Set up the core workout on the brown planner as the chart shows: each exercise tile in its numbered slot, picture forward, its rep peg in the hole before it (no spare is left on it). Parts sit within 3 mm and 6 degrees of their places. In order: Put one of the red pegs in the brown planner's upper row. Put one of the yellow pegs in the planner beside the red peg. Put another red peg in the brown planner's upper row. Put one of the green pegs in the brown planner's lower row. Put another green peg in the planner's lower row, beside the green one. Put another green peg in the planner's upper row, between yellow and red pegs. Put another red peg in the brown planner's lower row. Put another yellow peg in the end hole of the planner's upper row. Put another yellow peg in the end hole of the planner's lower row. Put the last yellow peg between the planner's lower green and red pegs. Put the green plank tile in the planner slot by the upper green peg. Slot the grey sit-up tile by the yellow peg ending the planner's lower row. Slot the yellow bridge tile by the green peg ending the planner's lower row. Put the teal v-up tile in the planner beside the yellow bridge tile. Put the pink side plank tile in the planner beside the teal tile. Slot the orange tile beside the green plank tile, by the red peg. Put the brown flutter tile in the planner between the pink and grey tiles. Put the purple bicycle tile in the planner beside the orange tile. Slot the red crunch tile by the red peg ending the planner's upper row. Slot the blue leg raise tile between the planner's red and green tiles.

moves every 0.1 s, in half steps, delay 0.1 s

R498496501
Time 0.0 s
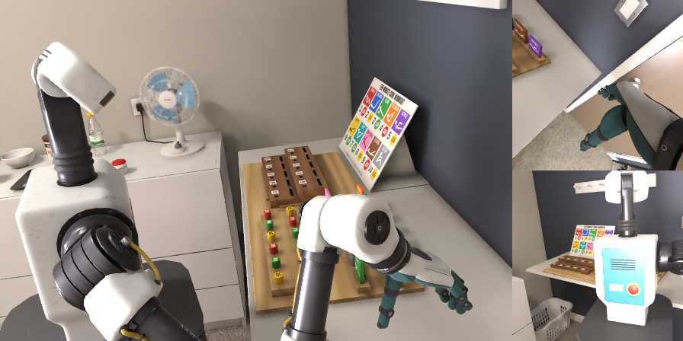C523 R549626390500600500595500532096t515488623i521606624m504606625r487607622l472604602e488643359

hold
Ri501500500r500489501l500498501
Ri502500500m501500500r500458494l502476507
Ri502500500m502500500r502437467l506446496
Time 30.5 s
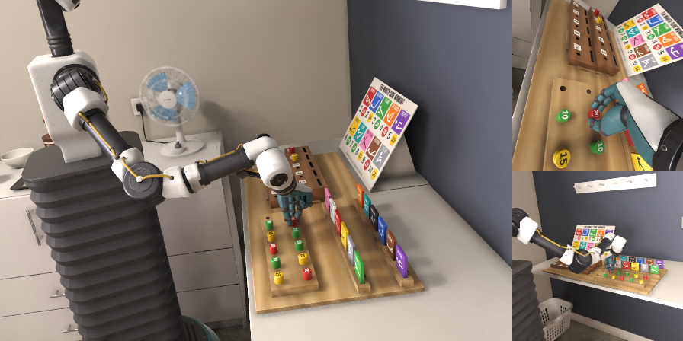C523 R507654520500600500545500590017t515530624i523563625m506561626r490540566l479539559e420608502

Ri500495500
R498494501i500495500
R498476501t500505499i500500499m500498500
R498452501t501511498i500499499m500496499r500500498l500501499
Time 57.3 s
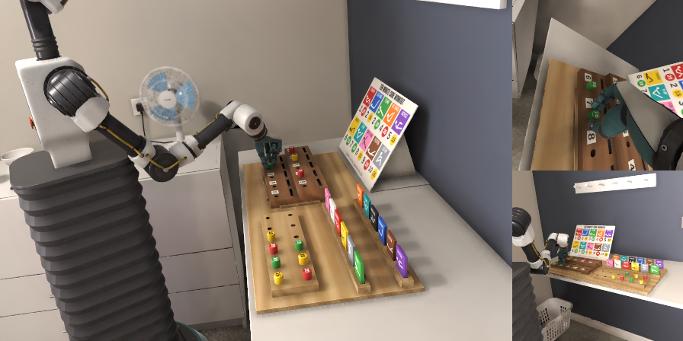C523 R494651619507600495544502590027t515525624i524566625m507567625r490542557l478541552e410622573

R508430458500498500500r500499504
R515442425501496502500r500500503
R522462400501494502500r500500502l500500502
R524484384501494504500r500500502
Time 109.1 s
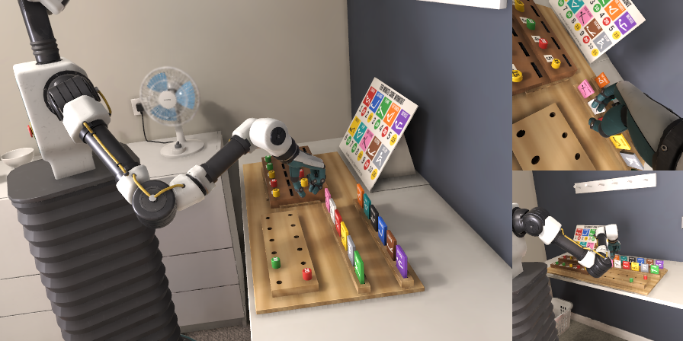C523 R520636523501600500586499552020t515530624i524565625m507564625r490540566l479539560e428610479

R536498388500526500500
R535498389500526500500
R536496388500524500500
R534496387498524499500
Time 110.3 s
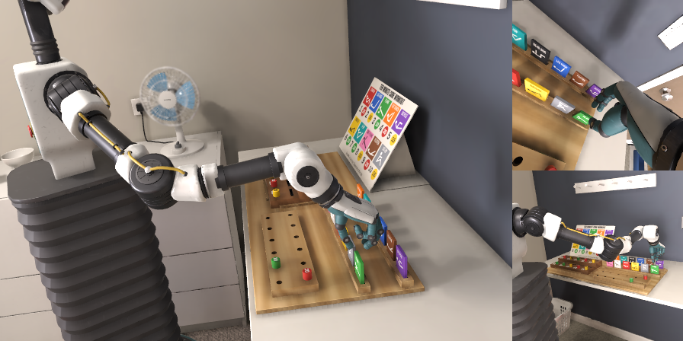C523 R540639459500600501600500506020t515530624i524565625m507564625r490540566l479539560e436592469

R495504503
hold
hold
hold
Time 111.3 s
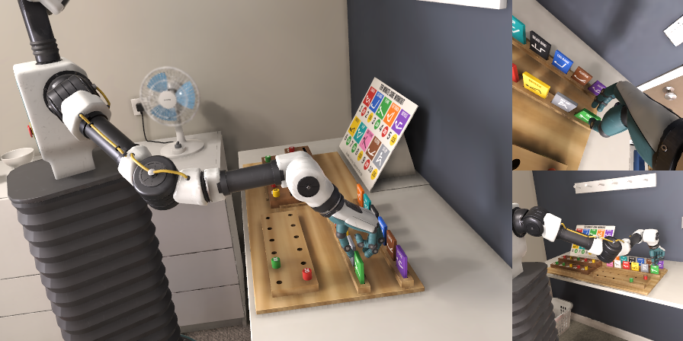C523 R540643459500600500600500507020t515530624i524564625m507564625r490540566l479539560e437595472

R497508503t500503500i500496500m500496500
Ri500496500m500496500
R496496501t500503500i500495500m500495500
Ri500495500m500495500
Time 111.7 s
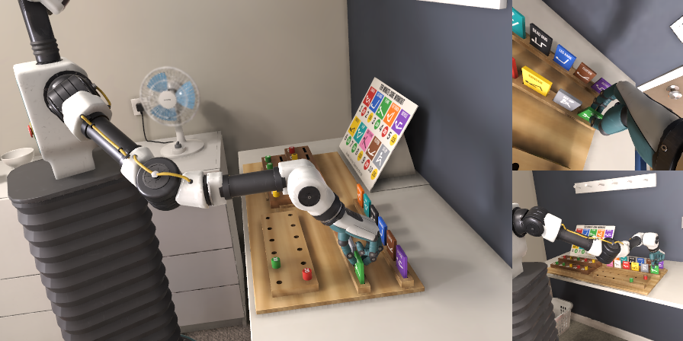C523 R540648459500600500600500506010t515534624i524558625m507558625r490540566l479539560e437596474

Rt500503500i500495500m499495500
R495492503t499500500i500499500m499500500
R495474503t500505499i499499499m499499499l500500499
R496448501t501510497i499497498m500497498r500500497l501500498
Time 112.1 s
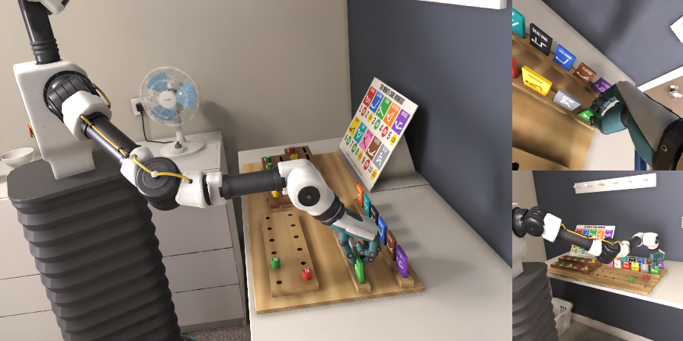C523 R540648459500600500600500506006t515534624i524554626m506554626r490540566l479539560e437596473

R497414503t501512496i499496498m500495497l501500497
R496394515i499495498r500500497
R491398545501500498500t501510497i499494498m500494497r500500497l501500497
R488416578r500500497
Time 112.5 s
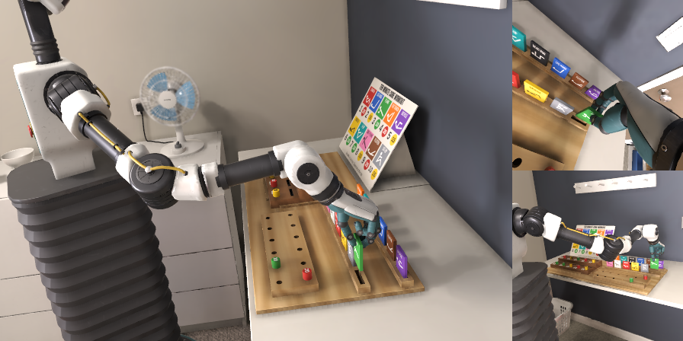C523 R540634460500600500600500506004t515536624i524555625m506555625r490540563l479539557e436591468

R488448603l500500498
R490468616r500500497l500500498
R491486622
R490492624m499495498r500501497l500501498
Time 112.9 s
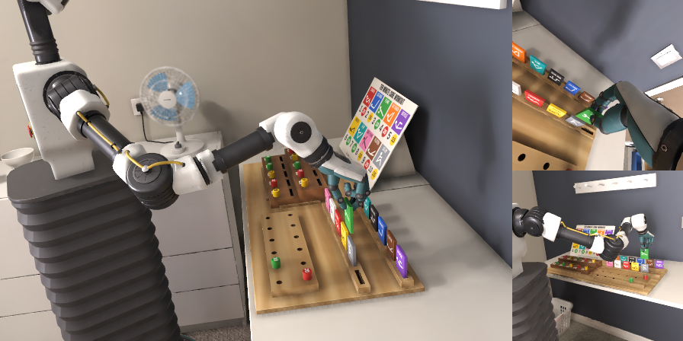C523 R539622478501600500600499506004t515536624i524554625m507555625r490540560l479539554e436593469

R488496623
R488496623
R488498623r499501499l500501499
R488498623499498498500
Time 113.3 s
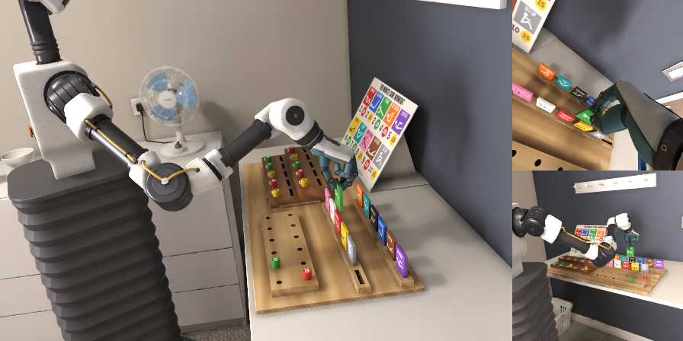C523 R537622503501600500600499506004t515536624i524554625m506555625r490541557l479540552e439604485

R489496621
R489496620r500501499l500501499
R489496621
R487498619
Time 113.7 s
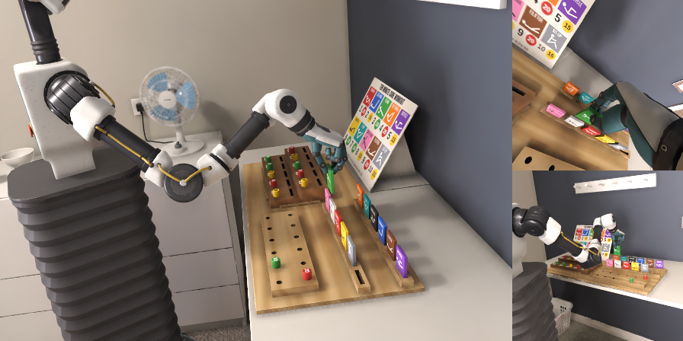C523 R535622528502600500600498507004t515536624i524554625m506555625r490542556l478541551e442612509

R487496621
R487498621
R489496621
R489496621501500498500
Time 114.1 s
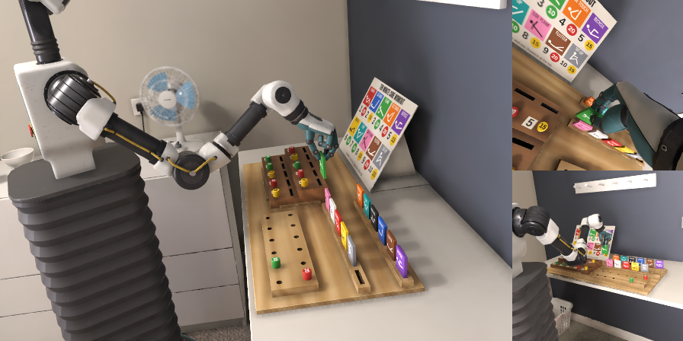C523 R534622552502600499600498507004t515536624i524554625m506555625r490542556l478542551e441613532

R489496621
R487498619
R487500619
R487504621499500498500
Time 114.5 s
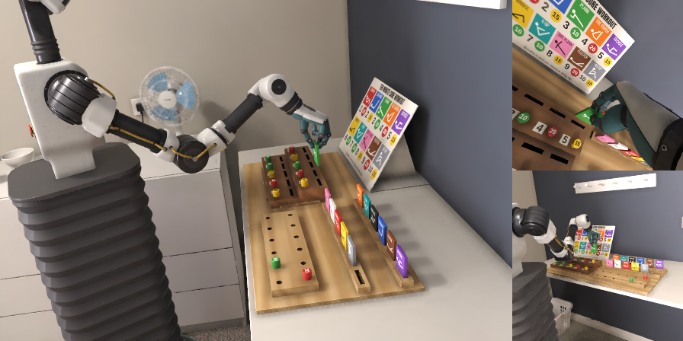C523 R532622576502600500600498507004t515536624i524554625m506555625r490542556l478542551e438608552

R487514619
R487528611
R492540579
R493548546
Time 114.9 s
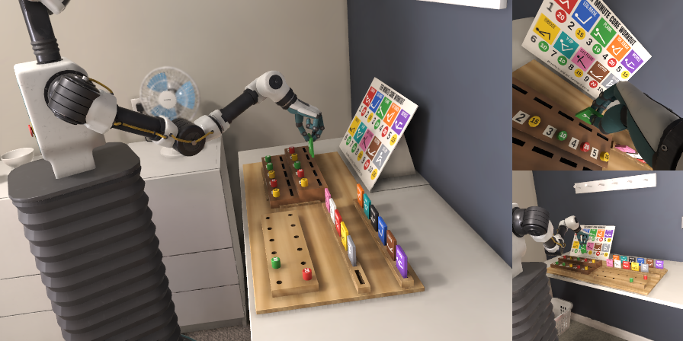C523 R530625600503600499600497507004t515536624i524554625m506555625r490542556l478542551e435600566

R497540518
R496526505
R498510499
R496504499
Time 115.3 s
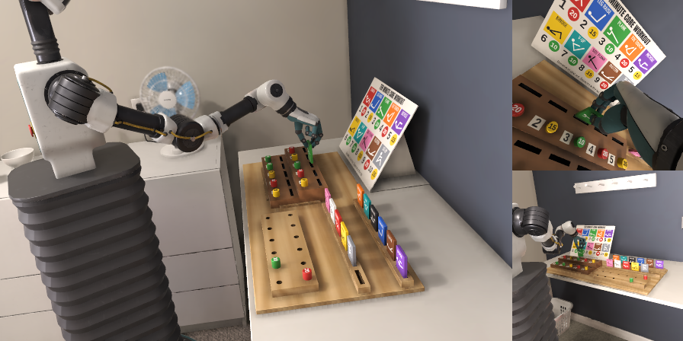C523 R530634606503600499600497507004t515536624i524554625m506555625r490542556l478542551e434599568

hold
hold
R498496501
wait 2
R498498499
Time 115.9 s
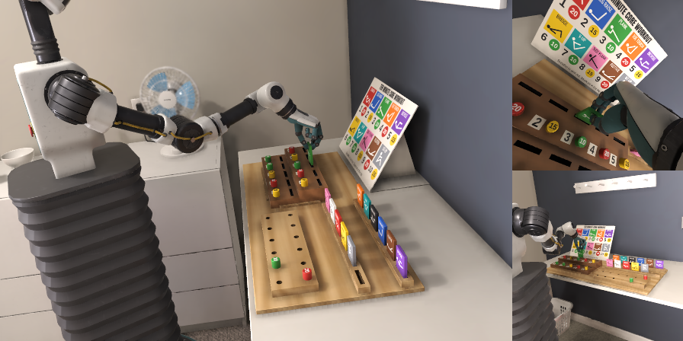C523 R530635606503600499600497507004t515536624i524554625m506555625r490542556l478542551e434600568

R498500499500502500500
R498510499
R498514501499502502500
R496512501
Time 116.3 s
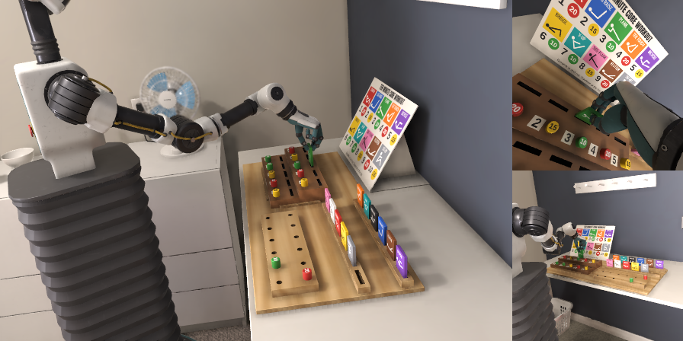C523 R530637606503600499600497506004t515536624i524554625m506555625r490542556l478542551e434600568

hold
hold
hold
R498506501
R498514501t501508498i499496499m500496499r500501500
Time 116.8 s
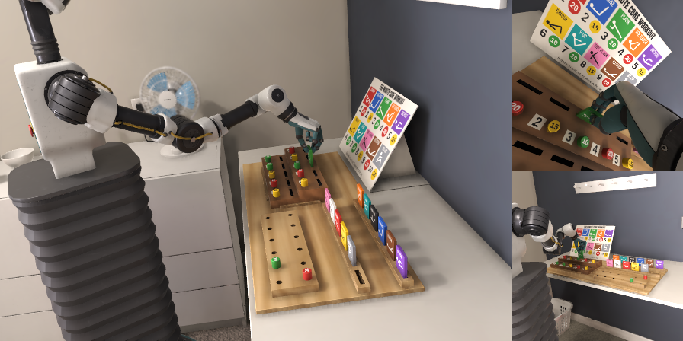C523 R530638606502600499600498506004t515536624i524554625m506555625r490542556l478542551e434600568

R498514499t500503499i500499499m500499499r500501500
R498506499t500499500i500501500m500501500r500499500
Rt500497500i500503500m500503500r500499500
R496492501t500496500i500504500m500504500
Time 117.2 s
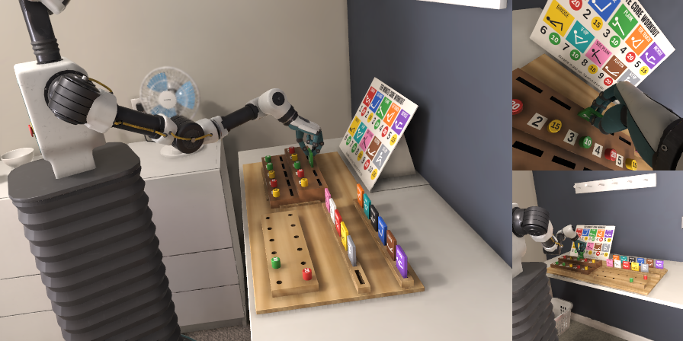C523 R530641606502600499600498506006t515535624i524555625m507556625r490543556l478542551e434600567

R496474501i500504500
R497452495t500499500i500505500m500505500r500500503l500499503
R500438471r500499503
R502436440t500498500i500504500m500504500r500499507l501498506
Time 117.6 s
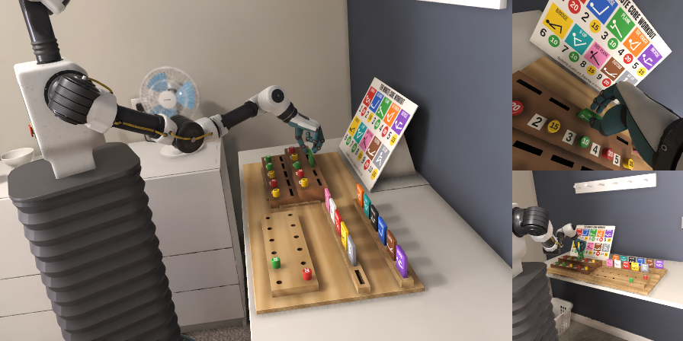C523 R530637606502600499600498506014t515531624i524560625m507560625r490542557l478541551e434599568

R503458409l501499503
R506476391
R506492381r500500502l500500502
R506494381r500500502
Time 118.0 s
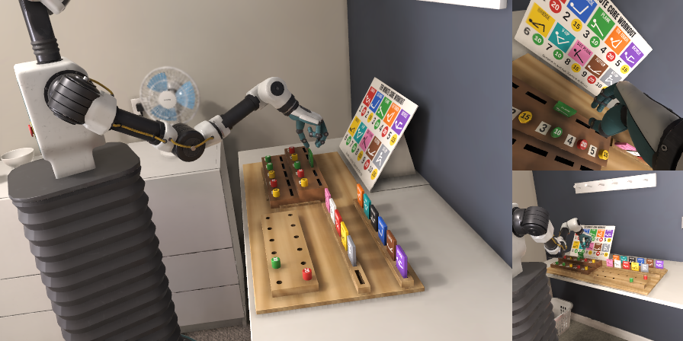C523 R531628590502600499600498506019t515530624i524564625m507564625r490541563l479540556e435605560

R506498383r500500502
R506496383l500500502
R506496383
R506496383
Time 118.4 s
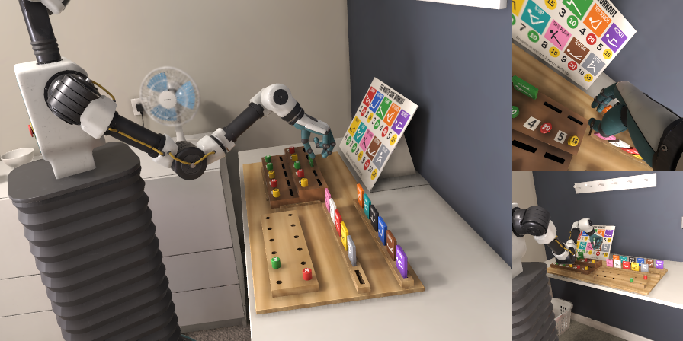C523 R533628565502600499600498506020t515530624i524564625m507564625r490541565l478539558e438613543

R506496381501500502500r500499501l501500501
R506496381
R506496381
R505496385
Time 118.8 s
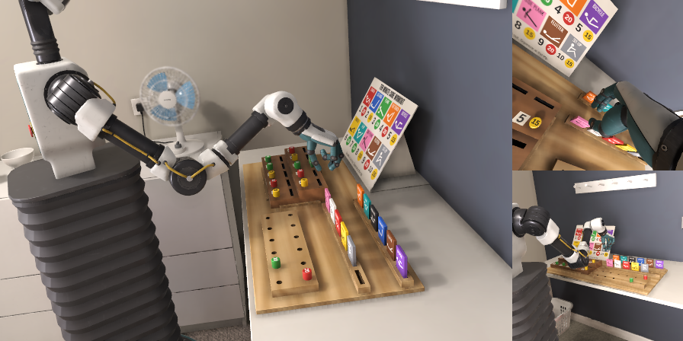C523 R535628541501600500600499506020t515530624i524564625m507564625r490540566l479539560e440615522

R506496383
R506496383
R506498381
R506498381500498500500
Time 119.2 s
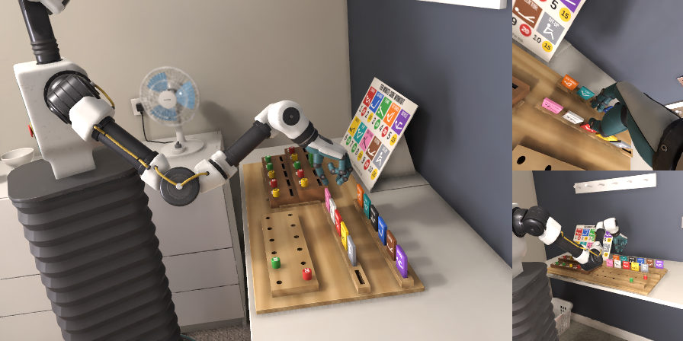C523 R536628517501600499600499506020t515530624i524564625m507564625r490540566l479539560e439612499

R506502383
R506506383500500500500
R505518385
R507526394502500501500
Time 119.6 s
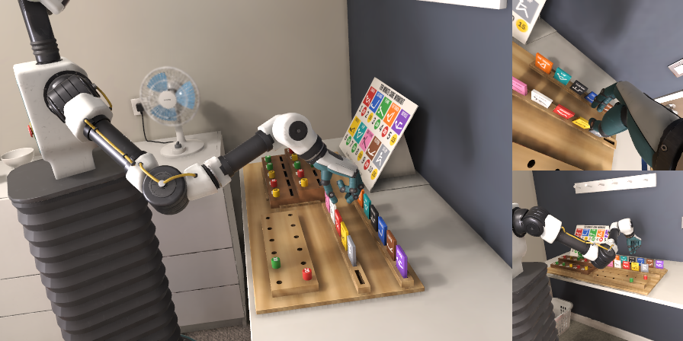C523 R538630493501600500600499507020t515529624i524564625m507564625r490540566l479539560e437603479

R504538420
R501542451
R499536481
R497522495
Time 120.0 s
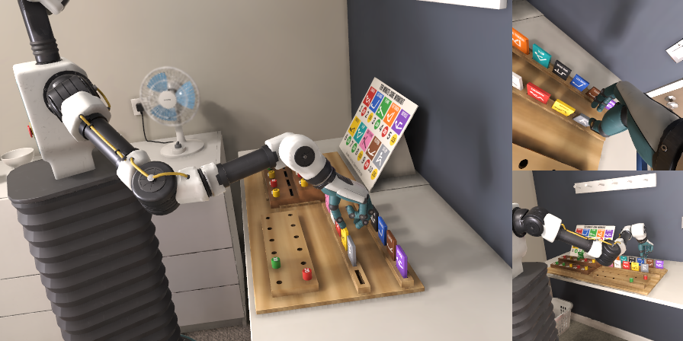C523 R539637476500600501600500507020t515529624i524564625m507564625r490540566l479539560e435598472

R497510503
R497506503
hold
hold
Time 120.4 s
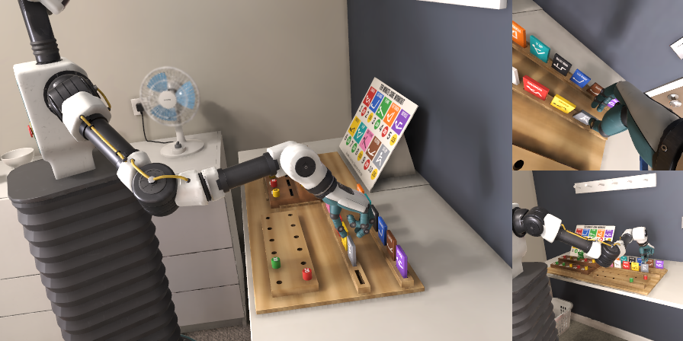C523 R539641475500600500600500507020t515529624i524564625m507564625r490540566l479539560e434599473

hold
hold
hold
R497494503
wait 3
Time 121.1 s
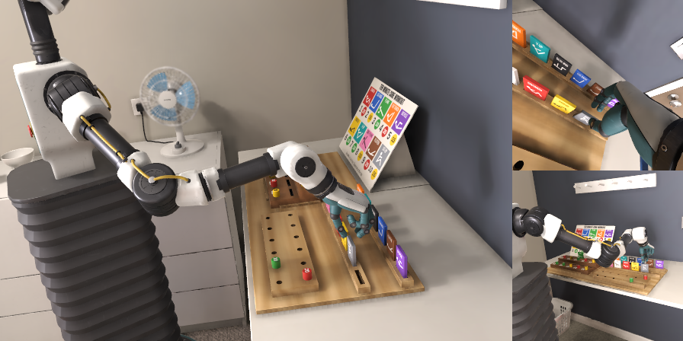C523 R539641475500600500600500507020t515529624i524564625m507564625r490540566l479539560e435599473

R496516501
R496534501t500504500i500496500m500495500
R495540503
R497524503498502499500t500504500i500495500m500495500
R496510501t500504500i500495500m500495500
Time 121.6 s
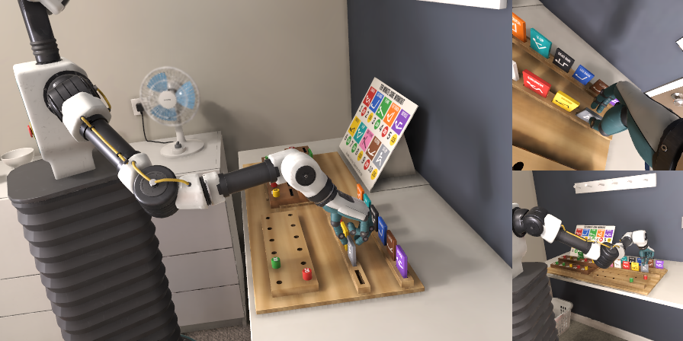C523 R539647475500600501600500507014t515532624i524561625m507560625r490540566l479539560e434601475

Ri500495500m500495500
Rt500503500i500495500m500495500
R498496501t500499500i499495500m500499500
Rt500501500i499499500m499498499
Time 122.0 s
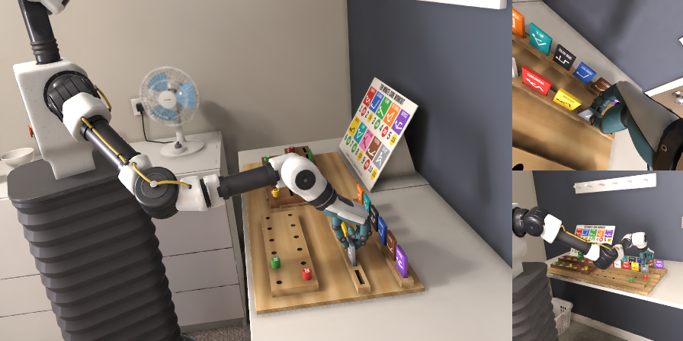C523 R539648475500600500600500506006t515535624i524556626m507555626r490540566l479539560e434602475

R498494501t500506498i499499499m499497498r500500499l500500499
R498474501t501511497i499498499m499495498r500500497l500500497
R497446503t501513496i499495498m500494498
R496412505r500500497l501500497
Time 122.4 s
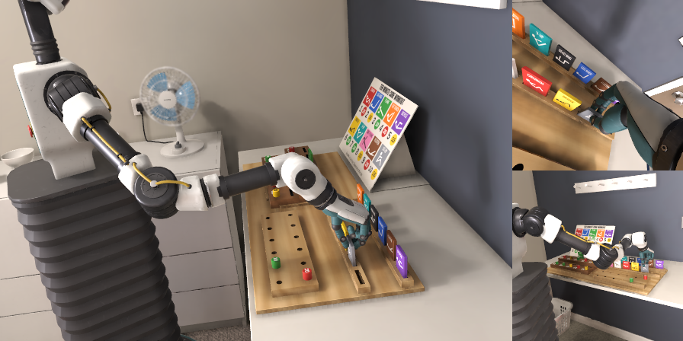C523 R539647475500600500600500506005t515535624i524555626m506555625r490540565l479539559e434602475

R492392512i499494498m500494497r500500497l501501498
R485396539r500500497l501501498
R473422573r500500497l500500498
R465454600500498500500
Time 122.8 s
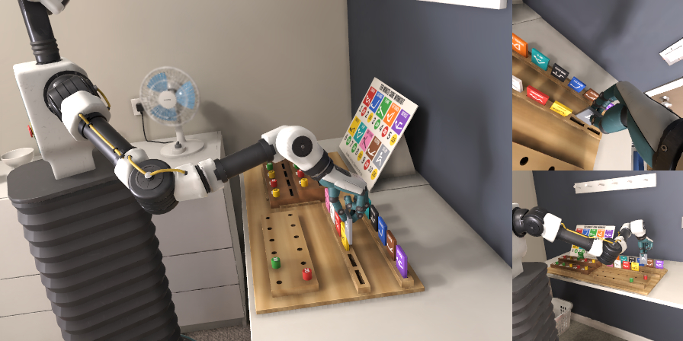C523 R538629478501600500600499506004t515536624i524555626m507554625r490540561l479540556e434595470

R462480614r500500497l500500498
R460494620
R462496620
R463496616501500498500r500501498l500501498
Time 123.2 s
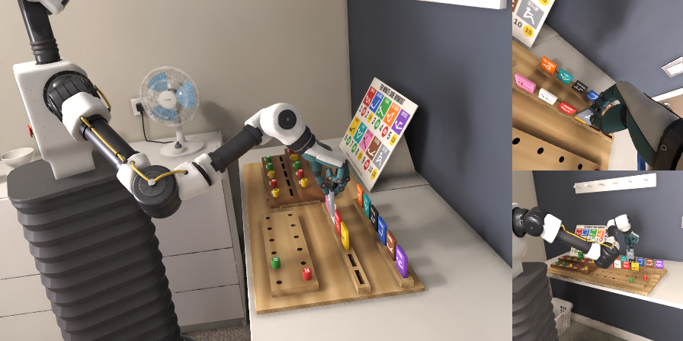C523 R531623500501600499600499507004t515536624i524555626m507554625r490540558l479540553e434602476

R462498618
R461498618
R461498616r499502499l500501499
R461500618
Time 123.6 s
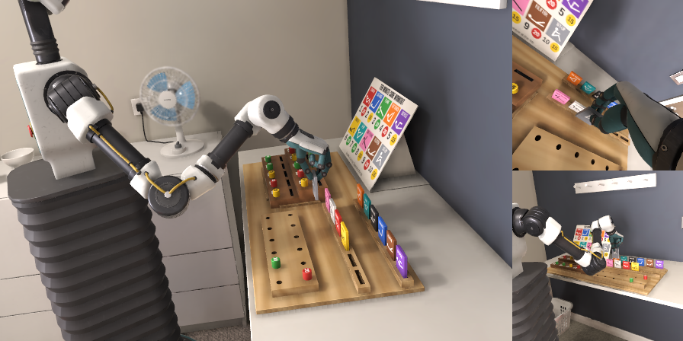C523 R524623523502600500600498506004t515536624i524555626m507554625r491540557l478541551e434616497

R461502618498498499500
R461508616
R460516613
R461530609501500498500
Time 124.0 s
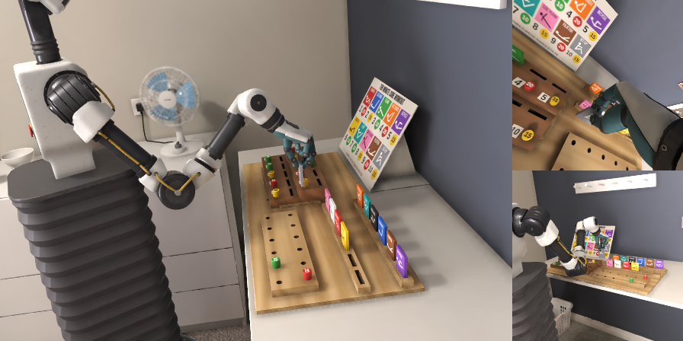C523 R517624547502600499600498507004t515536624i524555626m507554625r490542556l478542551e430623525

R465542600
R474554572
R484556541
R491544516
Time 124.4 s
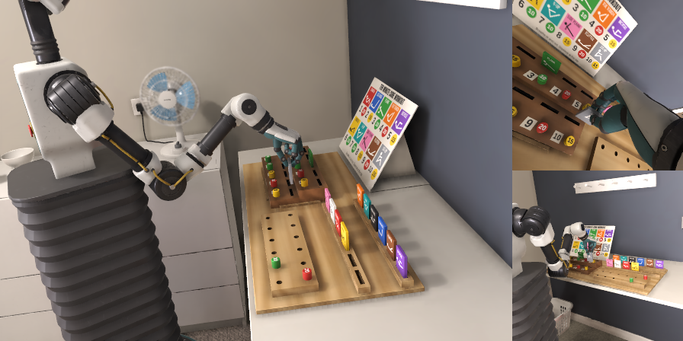C523 R510633567503600499600497507004t515536624i524555626m507554625r490542556l478542551e420625545

R496526505
R498512501
R498504501
R498498501
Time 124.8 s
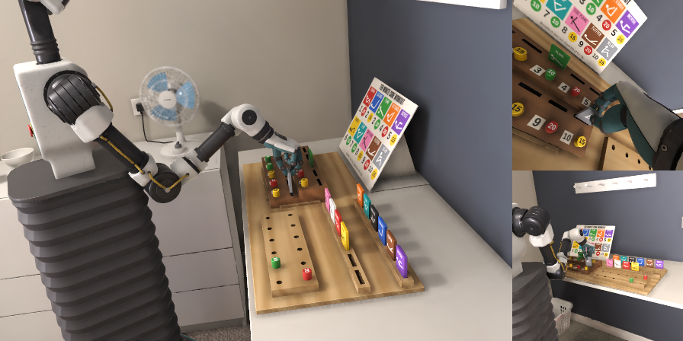C523 R510640569503600499600497507004t515536624i524555626m507554625r490542556l478542551e416627545

hold
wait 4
R496496499
hold
hold
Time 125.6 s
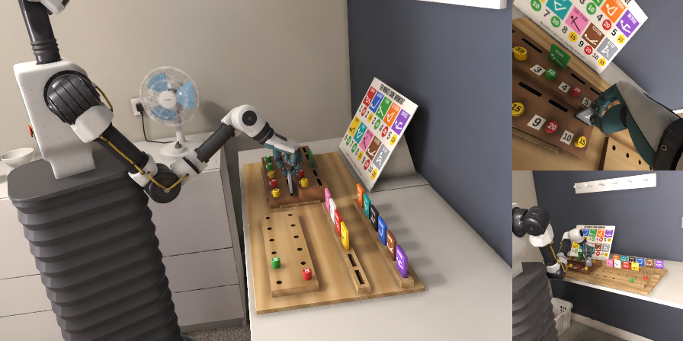C523 R510640569503600499600497507004t515536624i524555626m507554625r490542556l478542551e416627545

hold
R499496502501496498500
R499496502501494498500t500511497r500501500
R498500501
R498506501500498500500
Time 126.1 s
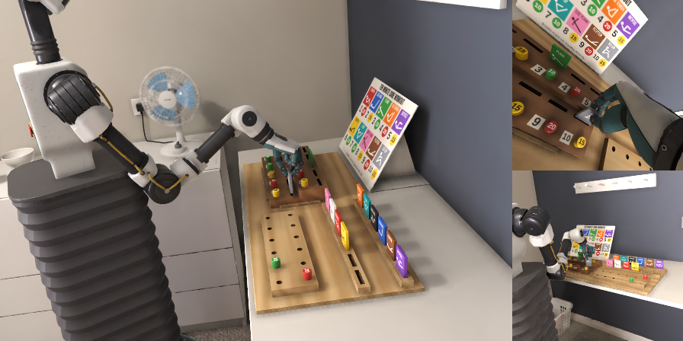C523 R510640569504600500599496509004t515536624i524555626m507554625r490542556l478542551e416627544

R498512501
R498514501
R496510501
hold
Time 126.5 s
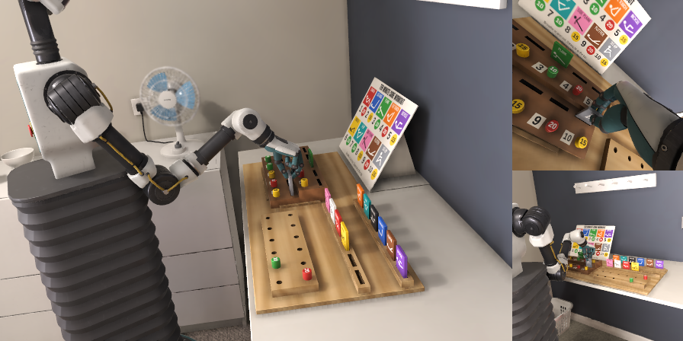C523 R510643569504600500599496510004t515536624i524555626m507554625r490543556l478542551e415628544

hold
hold
R498506501
R498514501t500508497i499496498m499495498
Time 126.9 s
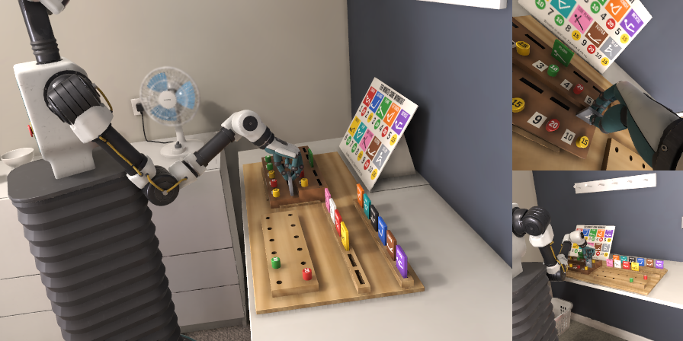C523 R510644569504600500599496510004t515536624i524555626m507554625r490543556l478542551e415628543

R498514499t500503499i500499499m500498499
R498504499t500499500i500501500m500501500
Rt500497500i500503500m500503500
R498494501t500495500i500505500m500505500
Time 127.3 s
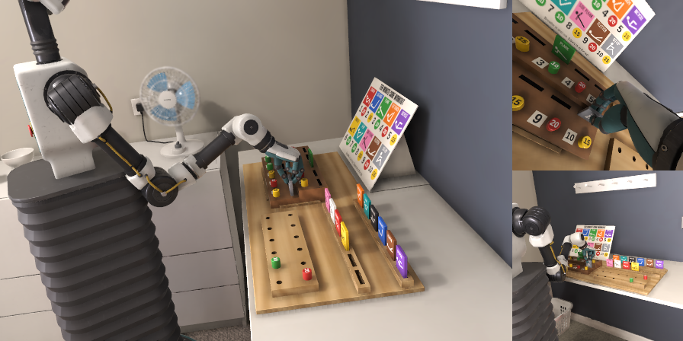C523 R510647569504600500599497510006t515535624i524556625m507555626r490543556l478542551e414629543

R498476501t500494500i500507500m500508500r500500503l500498504
R499454498t500498500i500505500m500506500r500499504l500499503
R507432477m500503500r500498507l501498506
R516428450t500499500i500502500m500502500l500500503
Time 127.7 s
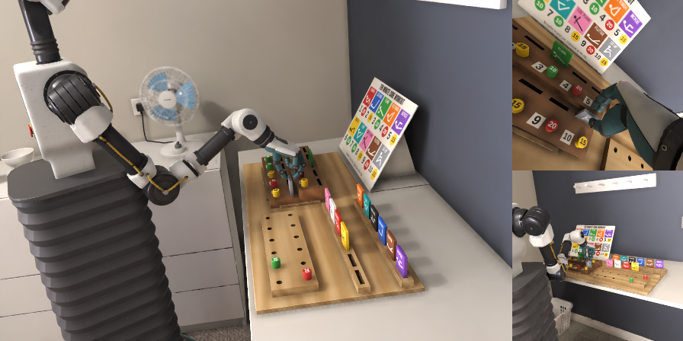C523 R510641568504600500599496510018t515530624i524562625m507563626r490542559l478541554e415628543

R527446420t500499500r500500503l500500503
R534470402499502502500r500500502l500500502
R537486390r500500502
R539494391499502502500
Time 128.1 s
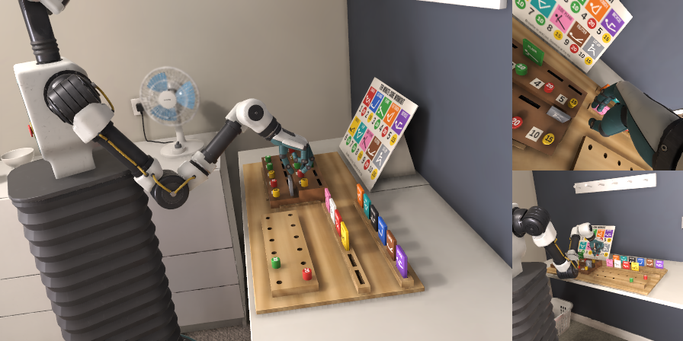C523 R516632551503600500600497509020t515529624i524564625m507564626r490541564l478540558e425626531

R538496394l501500501
R539494392499502502500r500499501
R536496394l500499501
R537498390502502501500l500499501
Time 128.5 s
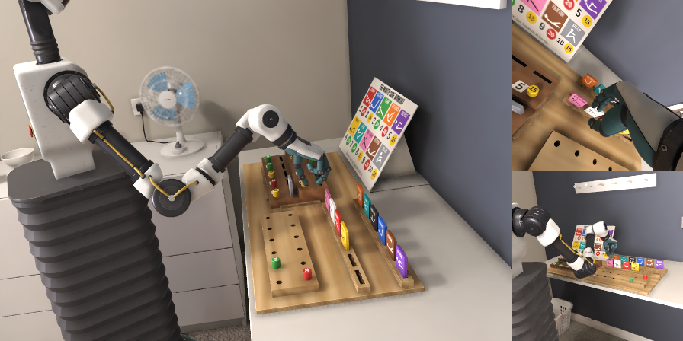C523 R525632529501600499600499509020t515529624i524564625m507564626r490540566l479540559e431621507

R537500390502502501500
R539500392
R538506394500502500500
R537512398
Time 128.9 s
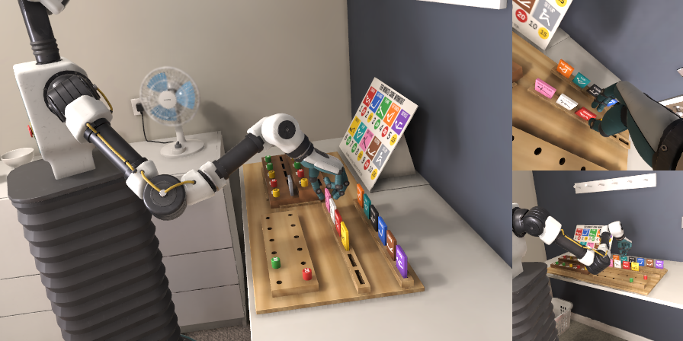C523 R533633507501600500600499508020t515529624i524564625m507564626r490540566l479539560e434611487

R527522420500502500500
R517526449
R507526477
R502518494
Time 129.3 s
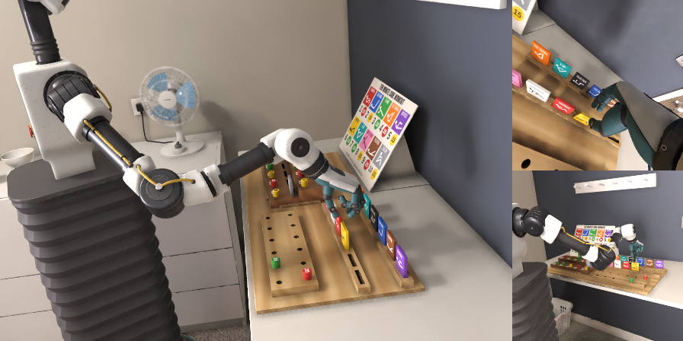C523 R538638492500600501600500507020t515529624i524564625m507564626r490540566l479539560e435605480

R497510503
R497504503
R498500501
hold
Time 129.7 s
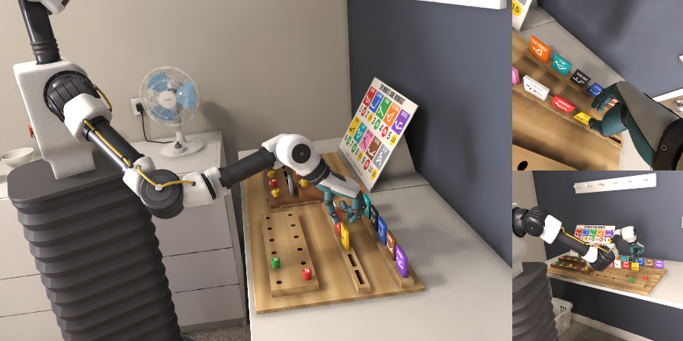C523 R538641492500600500600500507020t515529624i524564625m507564626r490540566l479539560e435606480

hold
hold
R498516501
R496536501t500505500i500495500m500494500
R496540501
